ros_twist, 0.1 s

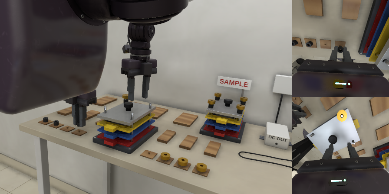R 445 -20 147, 0 0 -100, 92 -40 0, 46. L 353 152 42, 0 0 -100, 1 -100 0, 17. Base. Camera -201 -371 354, 86 43 -28, 46 -89 6

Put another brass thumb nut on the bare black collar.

right_twist: {linear: {x: -0.121, y: -0.193, z: -0.053}, angular: {x: 0.00, y: 0.00, z: 0.00}}
right_gripper: {position: 0.046}
left_twist: {linear: {x: -0.003, y: -0.105, z: 0.174}, angular: {x: 0.00, y: 0.00, z: 0.00}}
left_gripper: {position: 0.000}
cmd_vel: {linear: {x: 0.000, y: 0.000}, angular: {z: 0.00}}
